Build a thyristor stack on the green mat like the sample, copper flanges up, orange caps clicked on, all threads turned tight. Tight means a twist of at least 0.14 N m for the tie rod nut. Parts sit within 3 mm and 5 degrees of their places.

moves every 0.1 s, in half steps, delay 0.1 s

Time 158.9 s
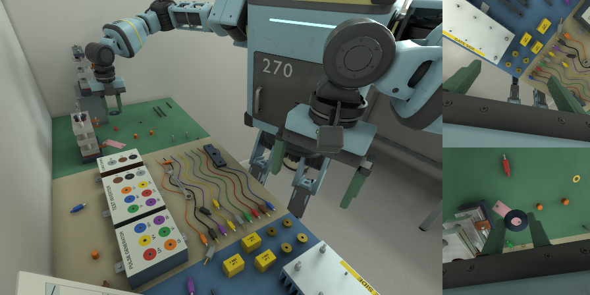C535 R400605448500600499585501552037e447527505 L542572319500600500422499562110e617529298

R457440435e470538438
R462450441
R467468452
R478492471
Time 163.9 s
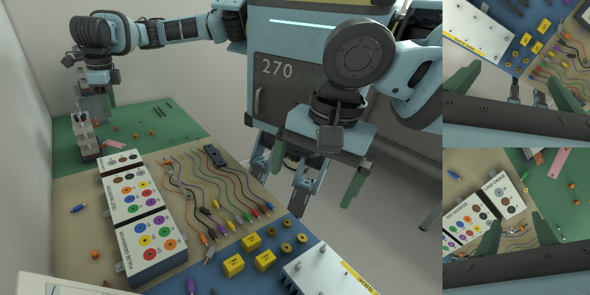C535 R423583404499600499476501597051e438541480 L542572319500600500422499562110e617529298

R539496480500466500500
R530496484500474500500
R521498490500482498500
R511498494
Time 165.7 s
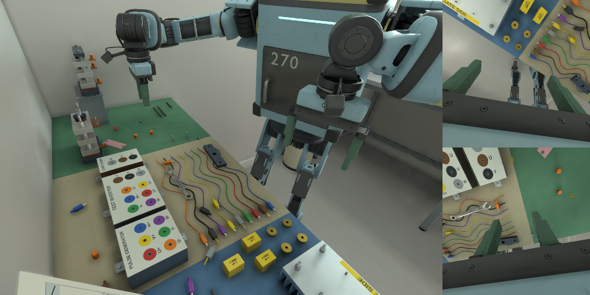C535 R444582426499600499452500588051e449542502 L554572346500600500422499562110e629529326

B453488500
B464491500
B476494500
B489497501
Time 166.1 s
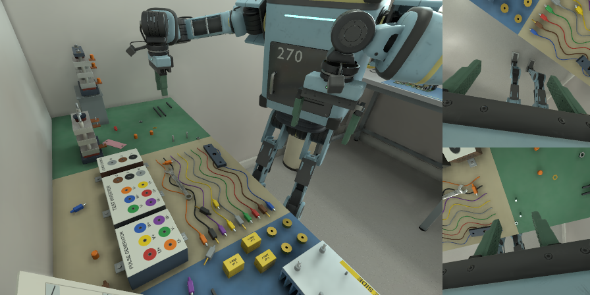C535 R453581447499600499452501588051e458542522 L563572367499600500422500562110e638529345

hold
hold
hold
hold
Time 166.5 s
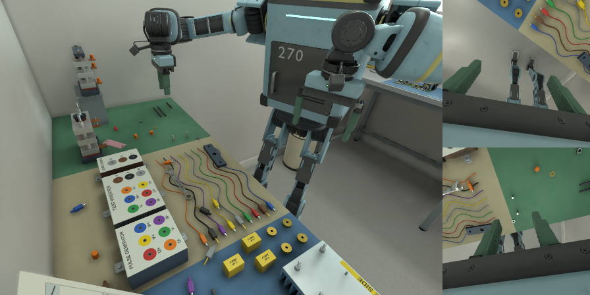C535 R454582448499600499452501588051e459542525 L564572368500600500421499562110e639529348

hold
hold
hold
R509508494500492500500
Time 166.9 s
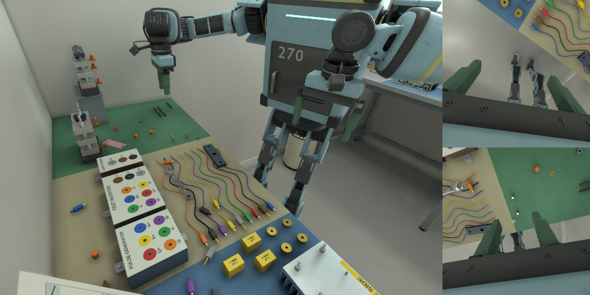C535 R454582449499600499452501588051e459542525 L564572369499600500422499562110e639529348

R519516490500482500500
R530526486500474500500
R536532483500468500500
R539536480500464500500
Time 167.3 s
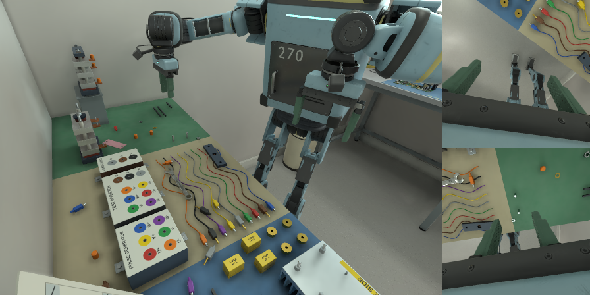C535 R457585447499600499442500581051e459544523 L564572369500600500422499562110e639529348

R540536478500462500500
R539534480500464500500
R541534480500464500500
R541536480500464500500
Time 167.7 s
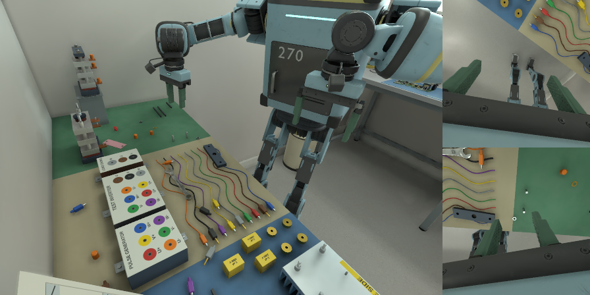C535 R466593442499600499422500562051e459548519 L564572369500600500422499562110e639529348

R539536480500464500500
R540534478500464500500
R540534478500464500500
R541536480500462498500
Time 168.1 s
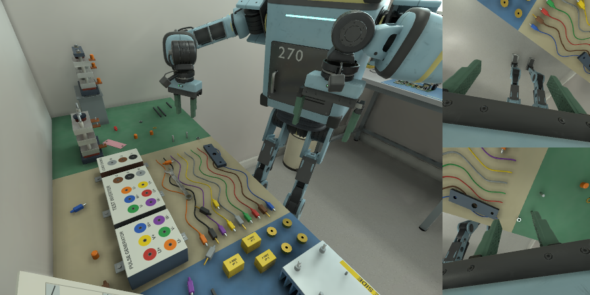C535 R475600437499600499408500539051e461553513 L564572369500600500422499562110e639529348

R539536480500464498500
R539536480500464500500
R539534480500464500500
R541534480500464500500
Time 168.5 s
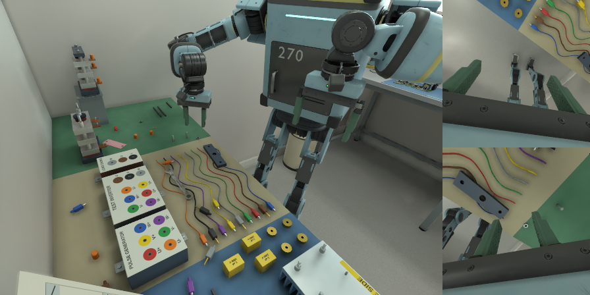C535 R484608433500600499401500511051e462558507 L564572369500600500422499562110e639529348

R539534480500464500500
R539534480498464500500
R539536480498464500500e511512470
R539536480500464500500
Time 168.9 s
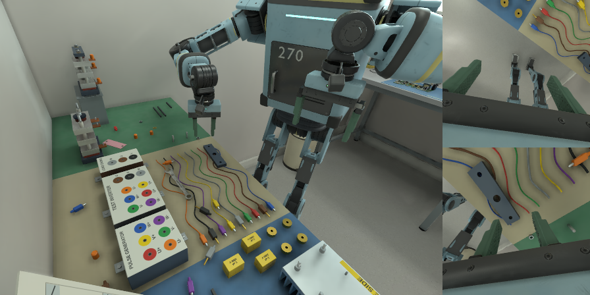C535 R492616428500600499401500484051e465563501 L564572369500600500422499562110e639529348

R537530481500466500500
R528524485500474500500
R519516490500484500500
R509508496500492500500
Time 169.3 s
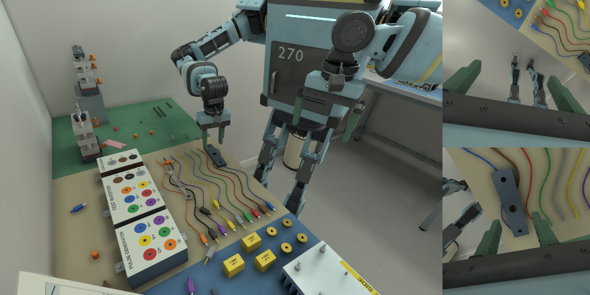C535 R500623424500600499408500460051e468565495 L564572369500600500422499562110e639529348

hold
hold
hold
R500516500
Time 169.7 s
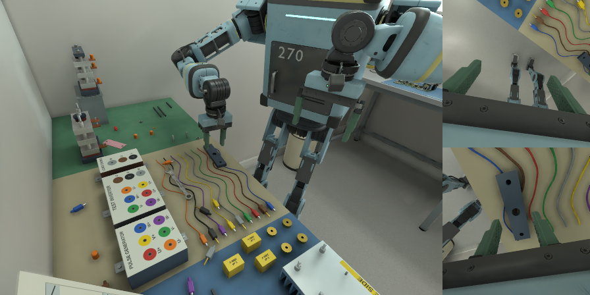C535 R501624424500600499410500457051e468566494 L564572369500600500422499562110e639529348

R500532500
R500542500
R500542500
R500532500
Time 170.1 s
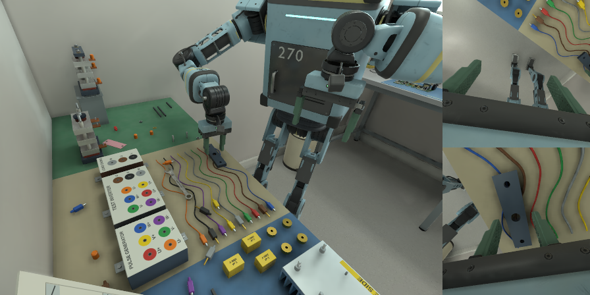C535 R501631424500600499410500457051e469568494 L564572369500600500422499562110e639529348

R500520500
hold
R500502500
R500500500500500500460
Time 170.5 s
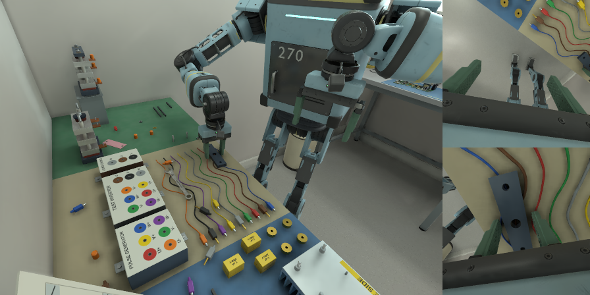C535 R501635423500600499410500457051e471570494 L564572369499600500422499562110e639529348

R500500500500500500460
R500500500500500500460
R500500500500500500464
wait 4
R495480503
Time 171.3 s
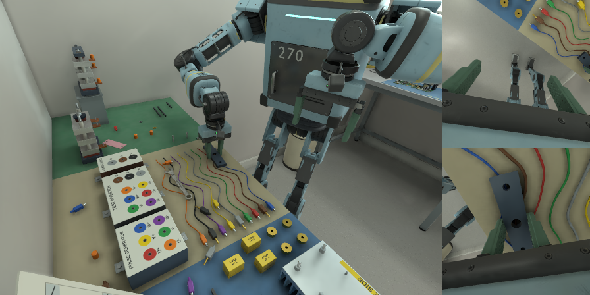C535 R501635423500600499410500457036e471570494 L564572369500600500422499562110e639529348

R486460507
R468438516
R451424528500498500500
R441422535
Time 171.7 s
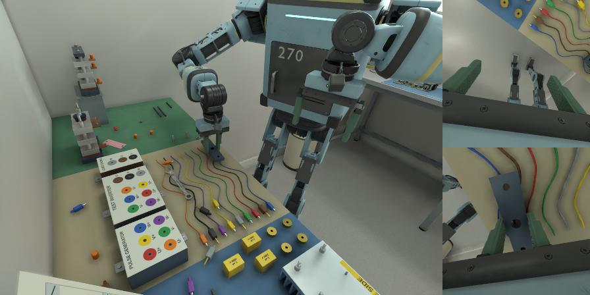C535 R498627426500600499410500457036e468566497 L564572369499600500422499562110e639529348

R439426538500498500500
R435428537
R435428537500498500500
R435428537
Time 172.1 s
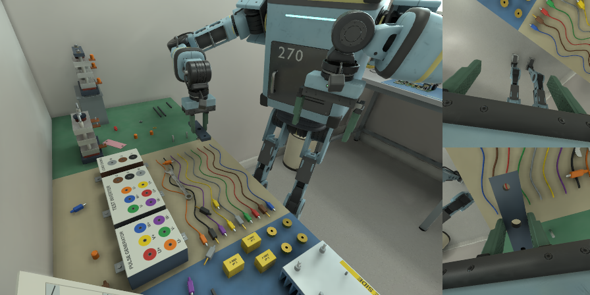C535 R484611434500600499411499455036e461556508 L564572369499600500422499562110e639529348

R434430539
R434430539500498500500
R437430538e493450543
R437430536502498500500
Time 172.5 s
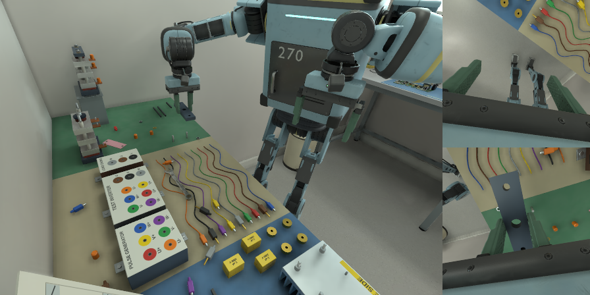C535 R470596442500600499411499454036e459546519 L564572369499600500422499562110e639529348

R441436535
R455450527
R470466518
R486482507
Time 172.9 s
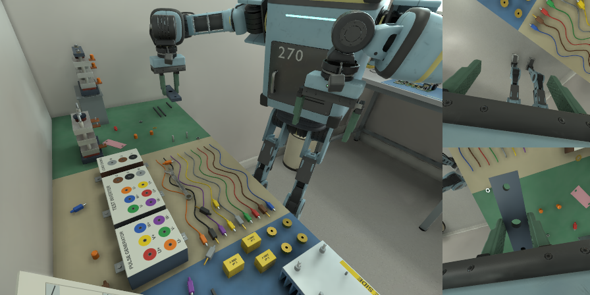C535 R458583450500600499412500453036e458538527 L564572369500600500422499562110e639529348

hold
hold
R500498500
B501500500
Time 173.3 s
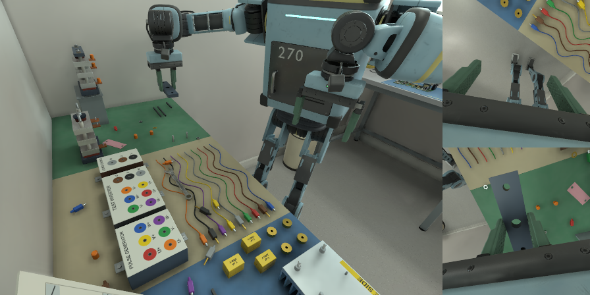C535 R456581451500600500412500453036e458537527 L564572369500600500421499562110e639529348

B507502500
B519505500
B532509499
B544512499
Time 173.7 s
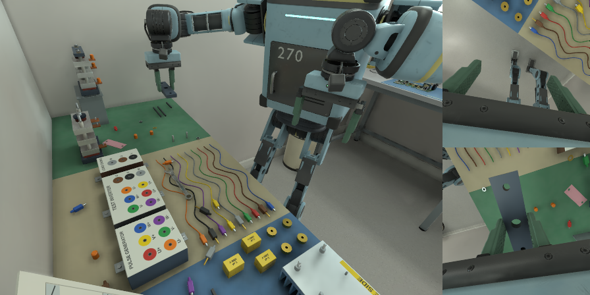C535 R454580447499600499412499453036e457537524 L563571365499600500422500562110e637529345

B553514499
B557515499
B558515499
B556514499
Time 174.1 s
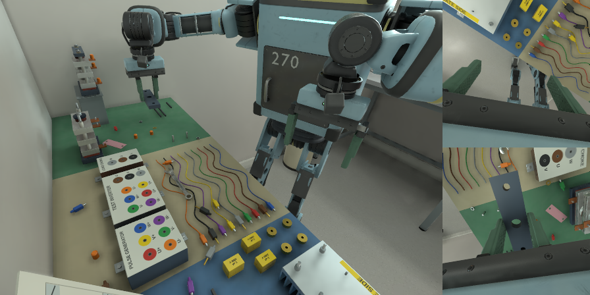C535 R444581424500600500412500453036e448537504 L552572341500600500422499562110e628529324

B552513499
B544512499
B533509499
B520505499
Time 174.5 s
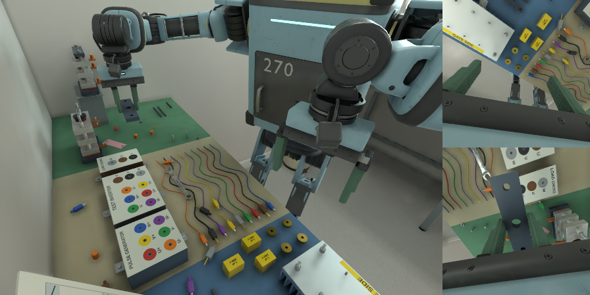C535 R435581403500600500411500453036e439537482 L543572320500600501422499562110e618529302

hold
hold
hold
hold
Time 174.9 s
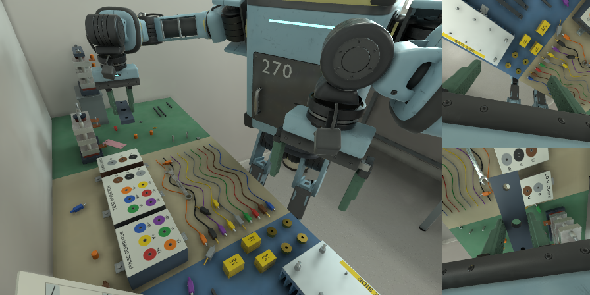C535 R434581402500600499411499454036e437537478 L542572319500600500422499563110e616529297

hold
hold
hold
hold
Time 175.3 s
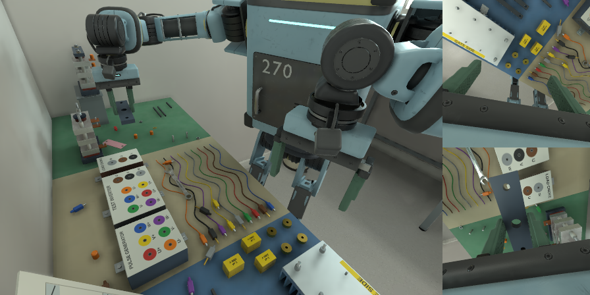C535 R434581401500600500411500454036e437537478 L541572318500600500422499563110e616529297

hold
hold
R481500510
R462502525500498500500
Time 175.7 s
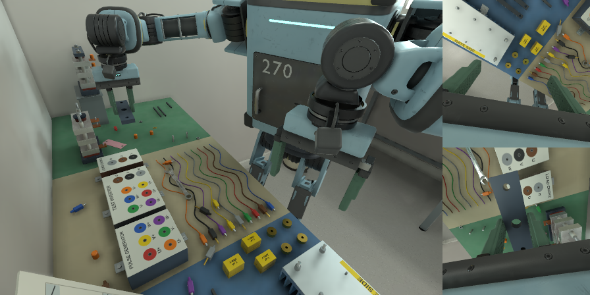C535 R433581401500600499412500453036e437537478 L542572318500600500422499563110e616529297

R441506538
R424510547500498500500
R415510551500496500500
R415508553500496502500
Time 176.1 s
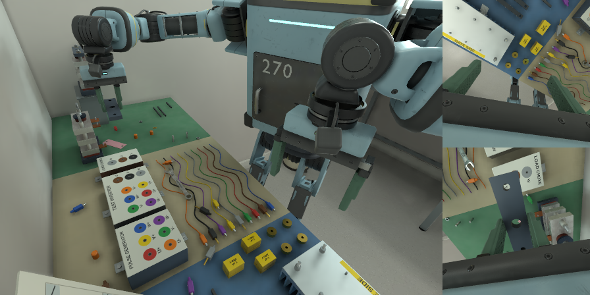C535 R419583410500600500412500452036e438535484 L542572318499600500422499563110e616529297

R415510553500496502500
R415510551
R420508550502498500500
R427508546502496500500
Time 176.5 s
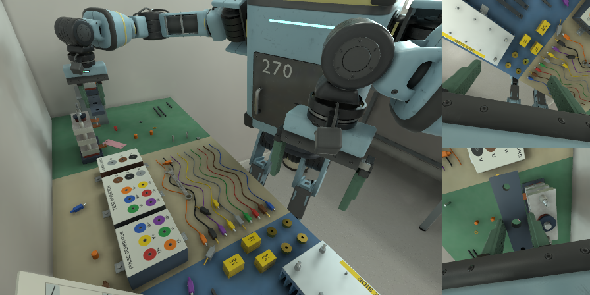C535 R400586422500600499414499450036e440534489 L542572318499600500422499563110e616529297

R443506535
R462502523
R481500510500500502500
hold
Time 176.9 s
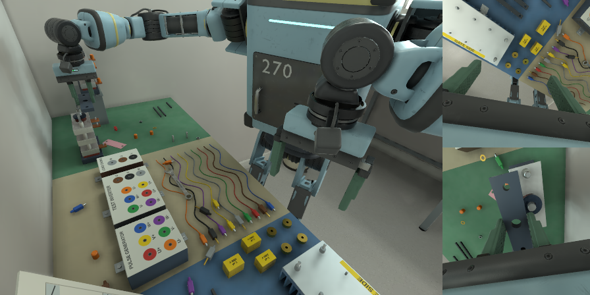C535 R389588429500600500414500448036e439534488 L541572318500600500422499563110e616529297

hold
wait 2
R500496500
R493498492
R482502480
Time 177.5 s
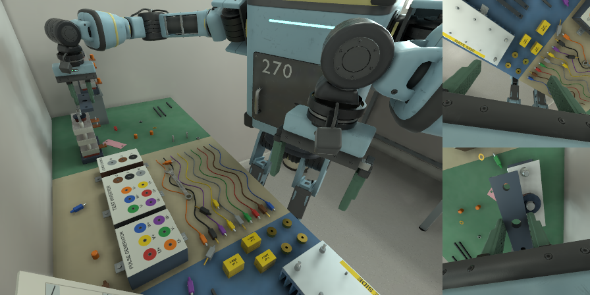C535 R389588429499600500414499448036e439534488 L541572318500600500422499563110e616529297

R477504475
R479502475
R485504485
R495508495e498498491
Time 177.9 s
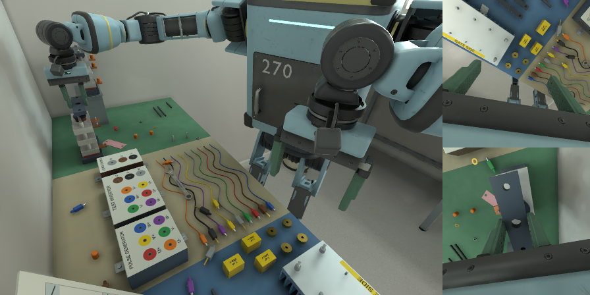C535 R385589424499600500414499448036e437537481 L541572318500600500422499563110e616529297

R500512500e500496500
R500512500
R502514500
R500512500
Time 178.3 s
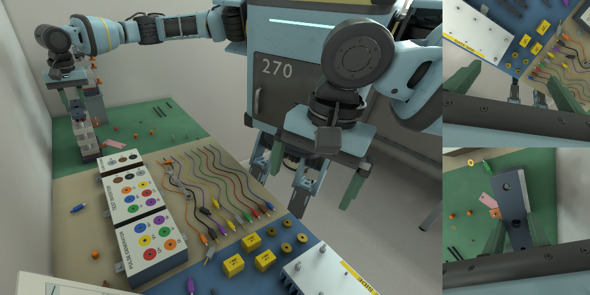C535 R384592424499600500414499448036e437537480 L542572318500600500422499563110e616529297

R500508500
R500508500
R502508500
R502508500
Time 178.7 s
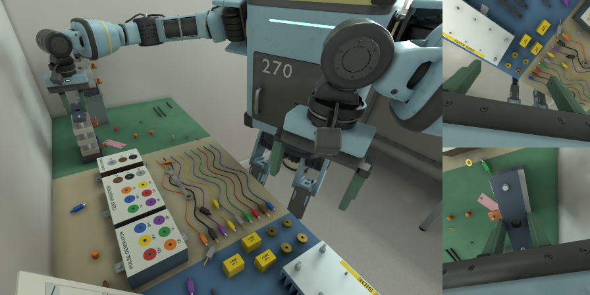C535 R384595424499600500414499448036e437538480 L541572318500600500422499563110e616529297

hold
R500500500
hold
hold
R500502500500500500510
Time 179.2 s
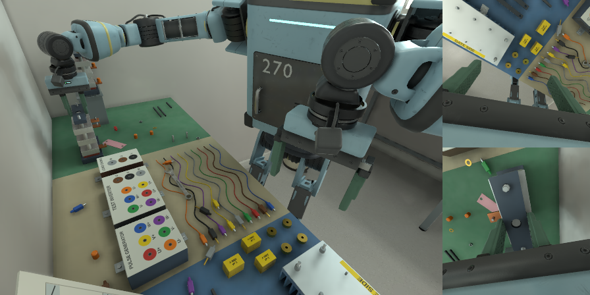C535 R384596424499600500414499448036e437538480 L542572318500600500422499563110e616529297

hold
hold
hold
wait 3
R500484500
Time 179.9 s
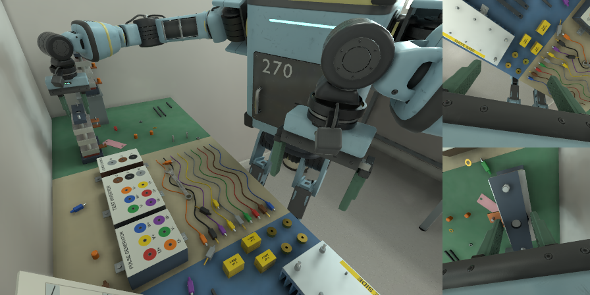C535 R384596424499600500414499448046e437538480 L542572318500600500422499563110e616529297

R507468497
R530464492
R556472485500500500481
R578482478
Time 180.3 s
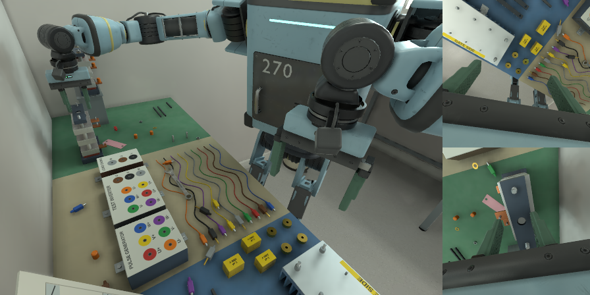C535 R388590422499600500414499448045e438536482 L542572318500600500422499563110e616529297

R594492473
R598506470
R594522473
R578546478
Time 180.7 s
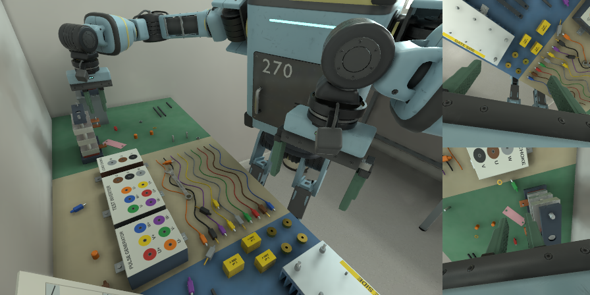C535 R408590416499600500414499448027e439535487 L542572318500600500422499563110e616529297

R561566484
R537586489
R518596494498500498500e500524490
R507600497e501526486
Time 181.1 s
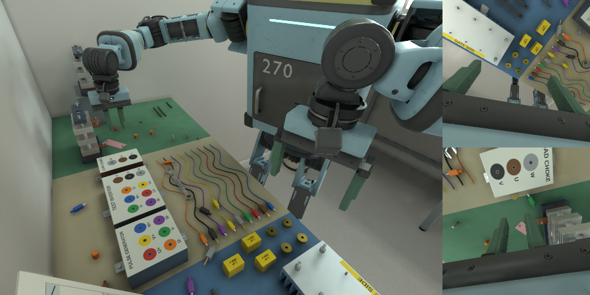C535 R420606413499600500414499448027e440539487 L542572318499600500422499563110e616529297

R500592498e503530486
R500572500e503526488
R502550502
R500522500
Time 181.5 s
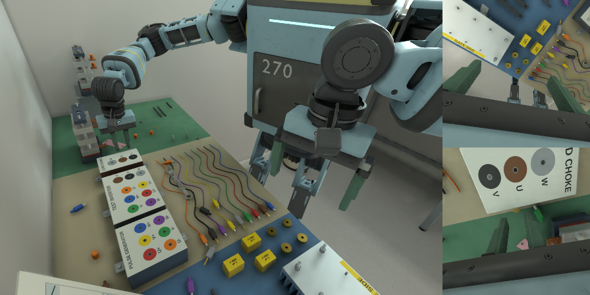C535 R420624413500600499414500448027e440545484 L542572318500600500422499563110e616529297

R498506500
hold
hold
hold
hold
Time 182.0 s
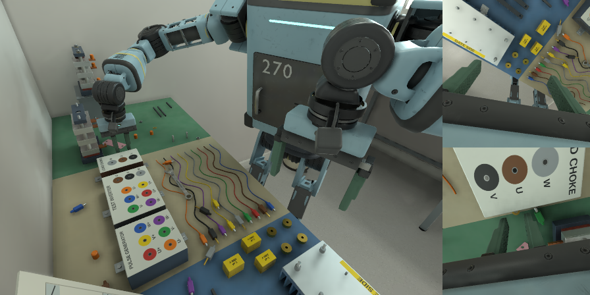C535 R420626413500600499414499448027e440547484 L542572318500600500422499563110e616529297

R502500500
R502498500
hold
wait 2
R500516500
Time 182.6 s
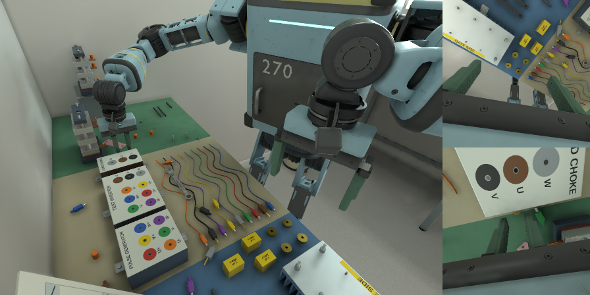C535 R420625413500600499414499448027e440546484 L542572318500600500422499563110e616529297

R500532500
R500542500
R500540500
R500532500
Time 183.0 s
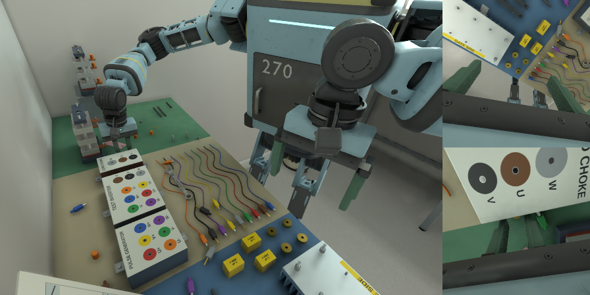C535 R420631413500600499414500448027e441549483 L542572318500600500422499563110e616529297

R500520500
hold
hold
hold
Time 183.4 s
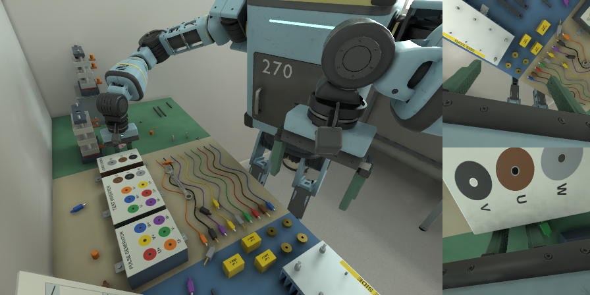C535 R420635413500600499414499448027e441551482 L542572318499600500422499563110e616529297

R500504500500500500473
hold
hold
hold
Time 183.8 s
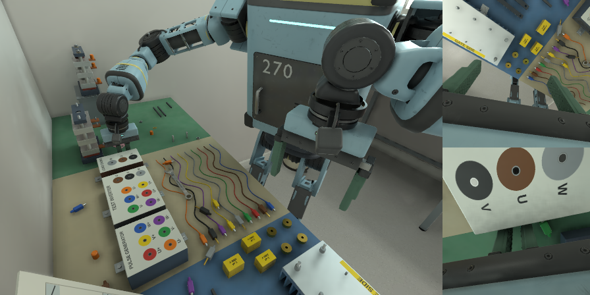C535 R420635413500600499414499448014e441551482 L542572318499600500422499563110e616529297

hold
hold
R500482500
R500458500500502500500
R498434500500512500500
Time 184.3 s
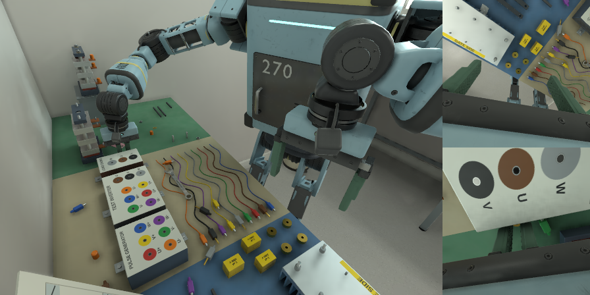C535 R420633413500600499414499449014e441550482 L541572318500600500422499563110e616529297

R496428501500522500500
R491428504500530500500
R484430507500534500500
R478436510500536498500
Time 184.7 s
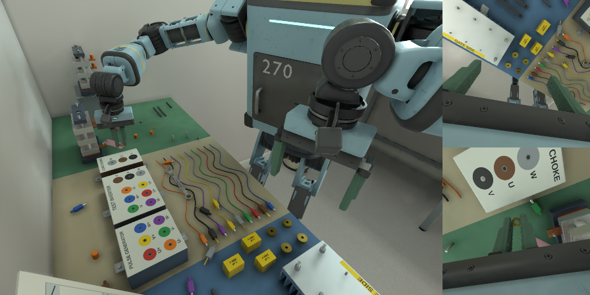C535 R419617414499600499406499465014e440544486 L542572318499600500422499563110e616529297

R471438512500536498500
R464444515500536500500
R459448518500536500500
R453454521500536500500
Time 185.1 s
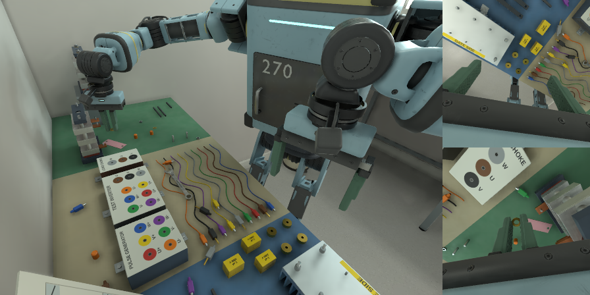C535 R412604417500600499400499492014e440540488 L542572318499600500422499563110e616529297

R449458520500536500500
R448460522502536500500
R448462522502536500500
R446464521500534500500e495486493
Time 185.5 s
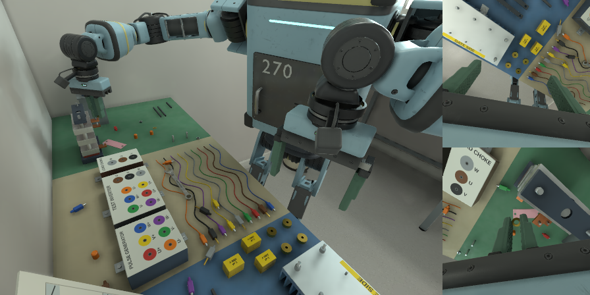C535 R401595421500600499402500519014e440537489 L542572318500600500422499563110e616529297

R446464523500534500500
R444462525500536502500
R446466523500536502500
R444470523500536500500
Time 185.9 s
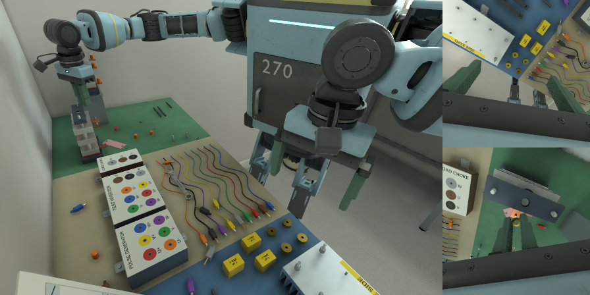C535 R389587427500600499411500545014e439535487 L542572318499600500422499563110e616529297

R444478523502534500500
R451496520502530500500
R462514516500524500500
R478526510500516502500
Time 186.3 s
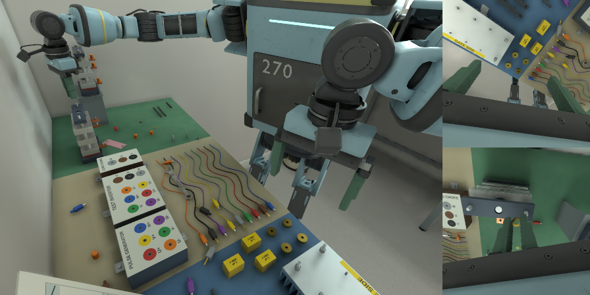C535 R378584431500600499424501565014e437535481 L542572318500600500422499563110e616529297

R491530502
R498520502
R500508500500500500500
hold
